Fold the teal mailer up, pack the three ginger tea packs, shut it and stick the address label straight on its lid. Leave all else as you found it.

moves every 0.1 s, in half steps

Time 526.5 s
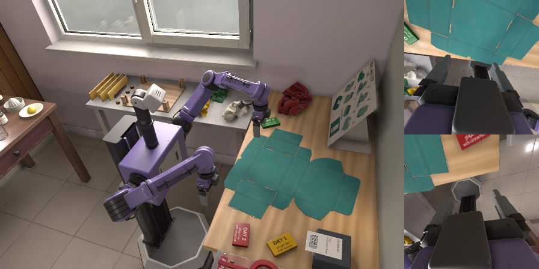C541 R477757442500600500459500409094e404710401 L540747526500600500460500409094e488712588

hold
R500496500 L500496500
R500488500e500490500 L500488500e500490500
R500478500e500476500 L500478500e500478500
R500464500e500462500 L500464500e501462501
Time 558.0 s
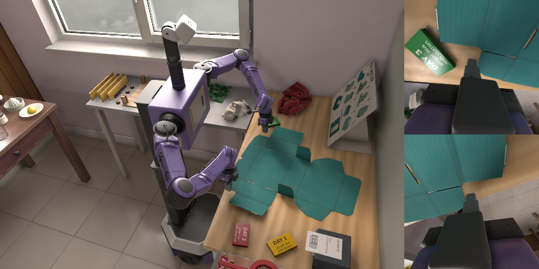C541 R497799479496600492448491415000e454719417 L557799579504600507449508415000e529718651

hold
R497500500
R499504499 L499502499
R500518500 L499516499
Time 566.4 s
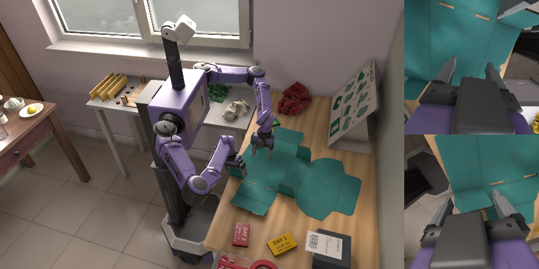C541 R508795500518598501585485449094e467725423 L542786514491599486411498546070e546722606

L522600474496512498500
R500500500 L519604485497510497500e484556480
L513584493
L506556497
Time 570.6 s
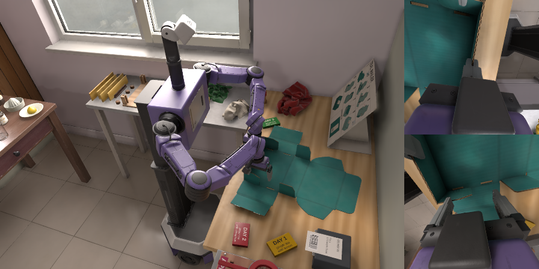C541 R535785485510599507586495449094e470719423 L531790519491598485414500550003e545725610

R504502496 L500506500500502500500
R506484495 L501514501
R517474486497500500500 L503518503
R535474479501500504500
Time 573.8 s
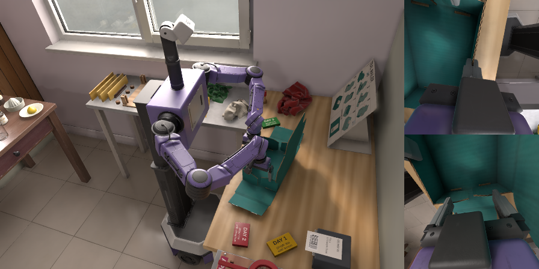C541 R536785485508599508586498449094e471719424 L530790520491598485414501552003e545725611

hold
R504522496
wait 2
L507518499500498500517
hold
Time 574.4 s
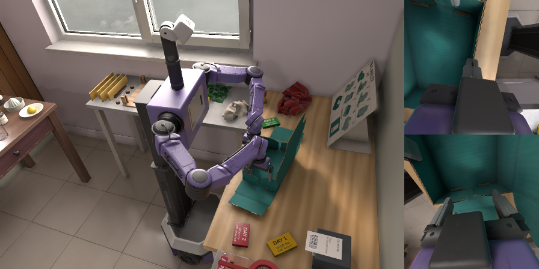C541 R536785485507599508586498449093e471719424 L530790520491598485414500552014e545725611

L507514496
hold
L504488499
L500466500e503486503
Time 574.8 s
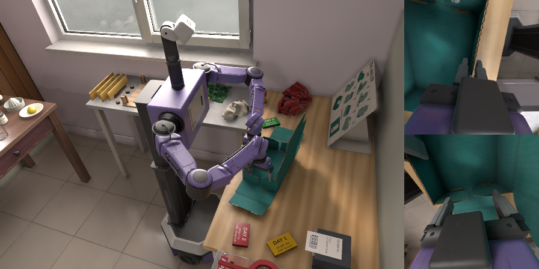C541 R536785485507599508586498449093e471718424 L530792520491598485414501551020e545726611

L500446500501502501500e506474503
L499436501e507466504
L500446500504478504500e507464502
L501470499507434510500e506468500
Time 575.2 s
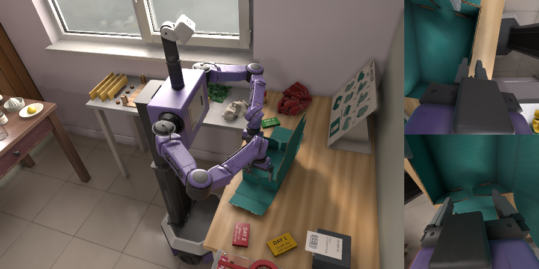C541 R536785485507599508586498449093e471719424 L529781521491598485413500549020e546720612

L503492497511394517500e504472496
L503502497511374520500e503474494
L522502515511388517500
L554500546508420512500e494482549
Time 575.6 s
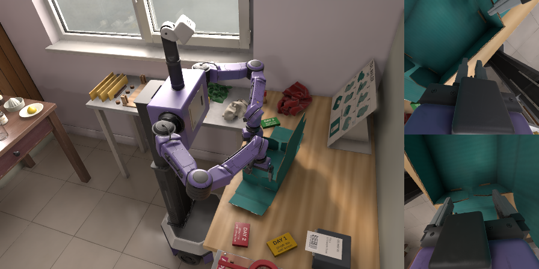C541 R536785485507599509586498449093e471719424 L529780521491598485402489484020e546716612

L587500575507450507500e486490579
L599500591506466503500e480494590
L600502593507470502500e477490584
L599502591507472502500e476490571
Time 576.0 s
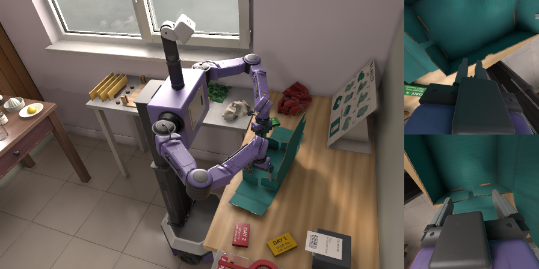C541 R536785485507599508586498449093e471719424 L545779536493599486410487458020e543714626

L600500590507470502500e475488564
L600502590506470503500e474494560
L600512590506470503500e476498550
L599524588506470503500e479508539
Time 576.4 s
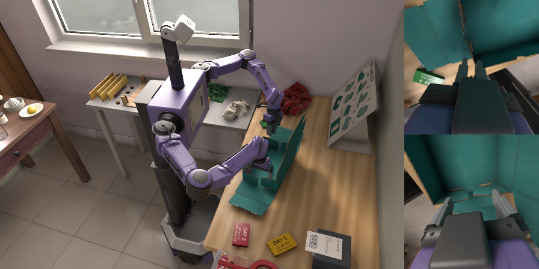C541 R536785485507599509586498449093e471719424 L562779553494599488420487441020e538712637

L597536587507470502500
L596542585506470500500
L598544584506470500500
L596544585506470500500
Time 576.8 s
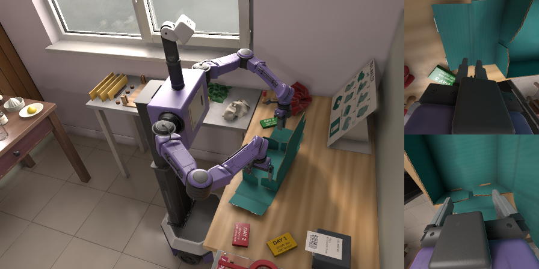C541 R536785485507599508586498449093e471719424 L578785569495599490432489427020e536714642

L592546581507470502500e500518497
L585550574506474500500
L566562556504478502500
L543578531
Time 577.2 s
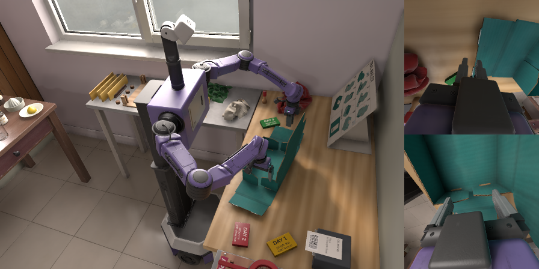C541 R536785485507599508586498449093e471718424 L593794583495600492446490417020e536717641

L514568503497494503500
L494530476490498507500
L482484460478500512500
L479456454470500517500
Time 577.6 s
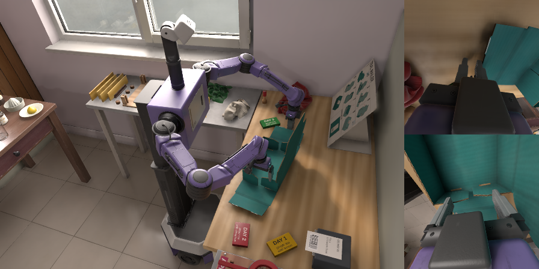C541 R536785485507599508586498449093e471718424 L593800582492599487449484416019e537719639

L478444453465500521500e491502514
L472440444464500523500
L467440438468502522500
L466440434477502516500
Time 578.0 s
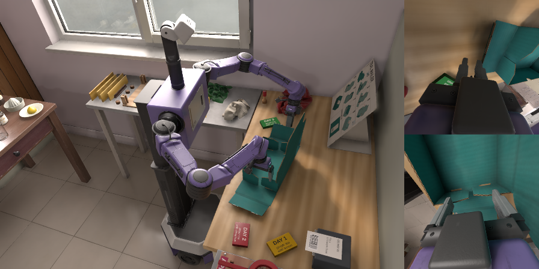C541 R536785485507599508586498449093e471718424 L588790574480592466452461421020e535719642

L463442431484502512500
L464444429487500509500
L461452429490500507500
L460462425e506494492
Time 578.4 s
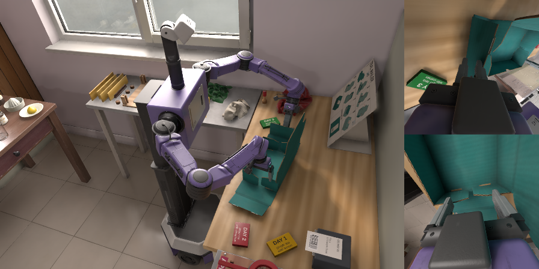C541 R536785485507599509586498449093e471718424 L581779562475587458454451426020e536716642

L465478437
L482490460
hold
hold
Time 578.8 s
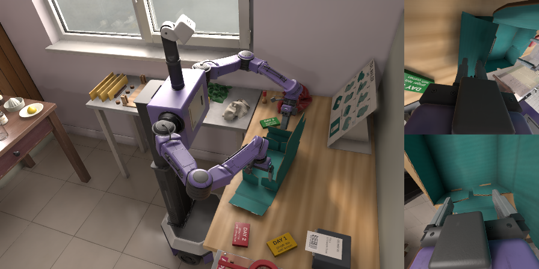C541 R536785485507599509586499449093e471718424 L576776555474587458454450426020e537716640

L504504496
hold
L502508493500500500540
L499514490500500500540
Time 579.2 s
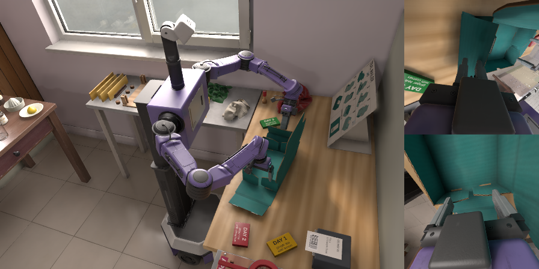C541 R536785485507599509586499449093e471718424 L576776554474587457454450426020e537716640

L495522486501498501540
L493524484501498501533
L488524476
L480520461
